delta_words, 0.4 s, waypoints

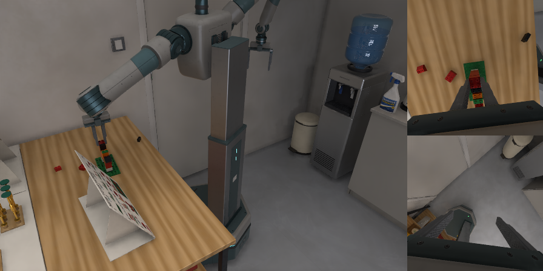R 362 704 1977, 0 100 0, 96 0 -26, 128. L -548 898 1371, 0 100 0, 88 0 47, 30. Base. Camera 1030, 0 53 85, 100 0 0

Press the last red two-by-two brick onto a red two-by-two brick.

R right 1 tipaway 0 L right 1 down 12 tipaway 0 close 30 B500500500
